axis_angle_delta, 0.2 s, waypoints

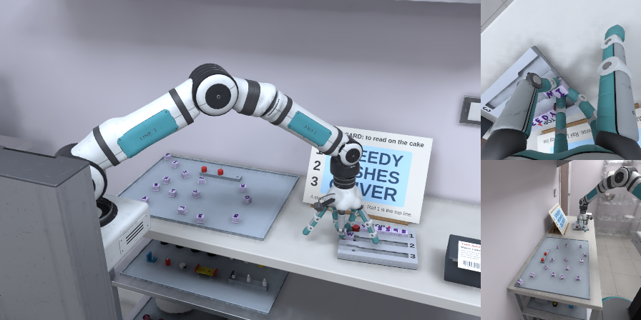R 480 -529 42, 1 -4 -100, 100 9 0, 18, tips 0 -17 146, 98 -32 141, 10 14 145, -10 14 146, -92 -30 144. Base. Camera -716 -707 860, 83 34 -45, 37 -93 -2

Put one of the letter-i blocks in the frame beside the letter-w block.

position: 0.1 -1.5 0.0; rotation: -0.81 -0.54 0.24 0.1; gripper: 0.4; thumb: 0.0 1.0 -0.5; index: 0.2 0.0 -0.1; middle: -0.2 -0.8 -0.3; ring: 0.2 -0.8 -0.4; little: -0.1 0.0 0.0
base: 0.0 -0.1 0.0
